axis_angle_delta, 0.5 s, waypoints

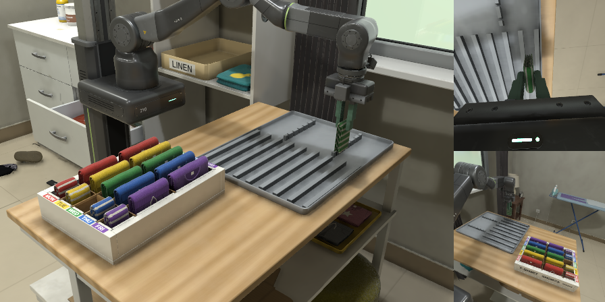R 816 76 160, 0 0 -100, 100 2 0, 17. Base. Camera 1324 -944 638, -59 66 -45, 74 67 1

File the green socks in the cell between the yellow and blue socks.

position: -4.5 -9.2 4.5; rotation: 0.67 0.74 0.02 0.1; gripper: 1.5
base: 0.0 0.0 0.0
